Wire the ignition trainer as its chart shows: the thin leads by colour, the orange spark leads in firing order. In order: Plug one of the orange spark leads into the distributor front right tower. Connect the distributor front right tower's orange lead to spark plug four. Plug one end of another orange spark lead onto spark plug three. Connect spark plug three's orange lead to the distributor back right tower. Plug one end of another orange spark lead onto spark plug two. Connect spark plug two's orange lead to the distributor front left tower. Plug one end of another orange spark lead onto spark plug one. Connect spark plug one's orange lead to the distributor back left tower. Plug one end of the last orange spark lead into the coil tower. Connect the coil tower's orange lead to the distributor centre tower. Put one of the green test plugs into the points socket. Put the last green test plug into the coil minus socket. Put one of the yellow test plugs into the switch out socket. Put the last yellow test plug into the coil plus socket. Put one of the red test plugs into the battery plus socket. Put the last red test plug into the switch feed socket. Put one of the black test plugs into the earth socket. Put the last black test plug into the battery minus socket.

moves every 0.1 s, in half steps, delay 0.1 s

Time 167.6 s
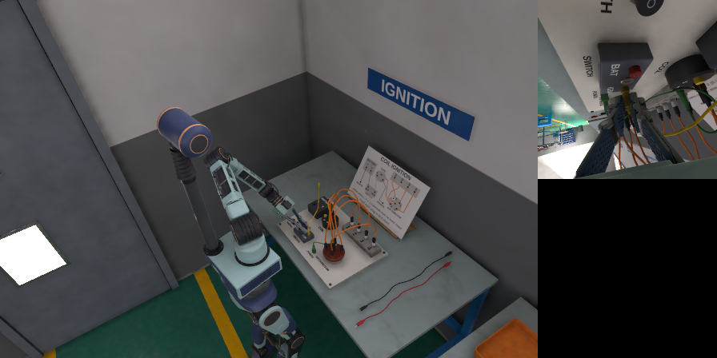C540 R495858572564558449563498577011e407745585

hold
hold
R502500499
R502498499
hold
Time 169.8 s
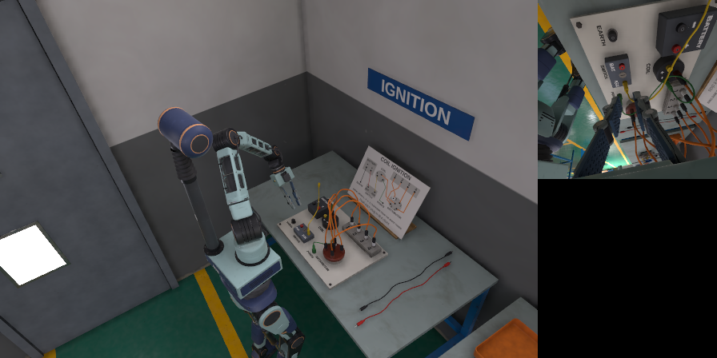C540 R486830589532585457582498557023e427709567

R466558585543534522500
R469574589542534518500
R479580592543536514500
R489578594544540509504
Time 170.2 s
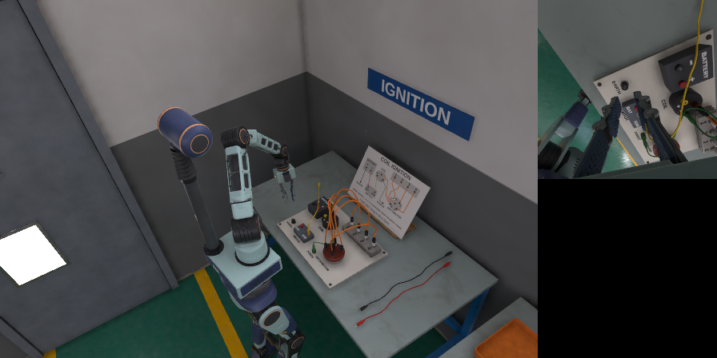C540 R478839609505599485595499531026e437709568

R506564594543542507500
R525548595545544505500
R549528593546542501500
R564516589545536499500
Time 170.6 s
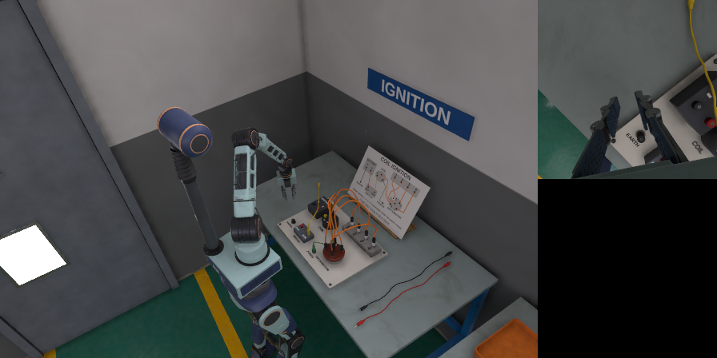C540 R479853629500599516600500501030e446715573

R572510578542526495500
R572508564538516494500
R568504557535510493500e676544440
R570502554535506493500e676566429
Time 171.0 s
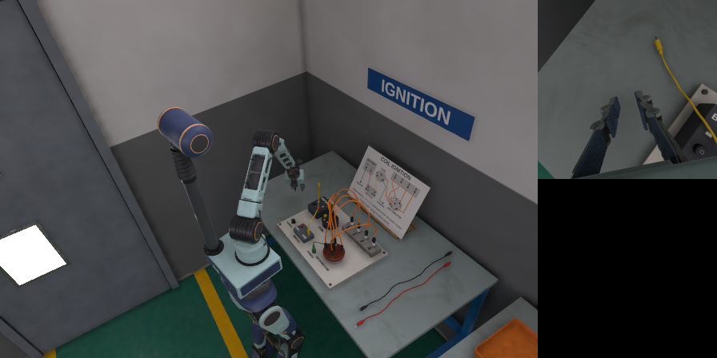C540 R493856646508590543598500481030e469720570

R578506560539502492500
R586510567543500491500
R582514559540498494500
R570520548534498495500
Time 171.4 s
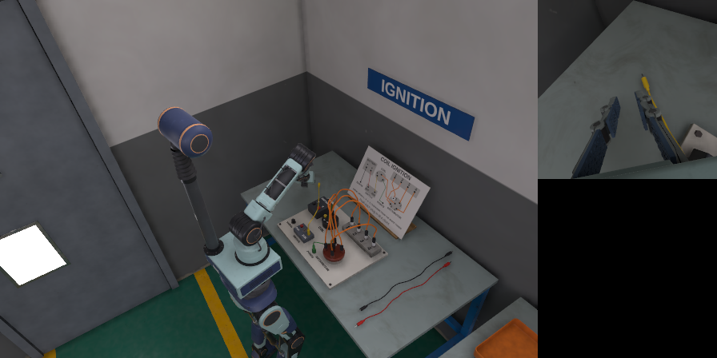C540 R508858659514575564598500479030e503738556

R550528532526498495500
R530536519517498495500
R515526509
hold
